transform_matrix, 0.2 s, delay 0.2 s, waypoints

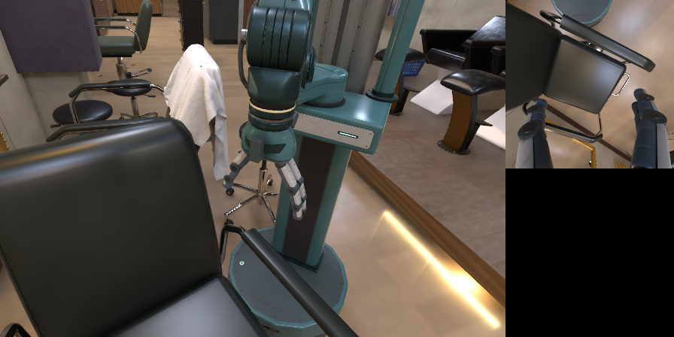R 504 42 1038, 0 0 -100, 0 100 0, 106, tips 0 -63 122, 10 62 123, -10 62 123. Camera 837 173 1329, -75 -34 -56, -45 89 6
matrix: -1.000 -0.001 -0.002 0.504 -0.001 1.000 -0.002 0.042 0.002 -0.002 -1.000 1.038; gripper: 0.106; thumb: 0.000 -0.063 0.122; index: 0.010 0.062 0.123; middle: -0.010 0.062 0.123

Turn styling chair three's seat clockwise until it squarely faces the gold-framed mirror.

matrix: -1.000 -0.001 -0.001 0.505 -0.001 1.000 -0.001 0.042 0.001 -0.001 -1.000 1.065
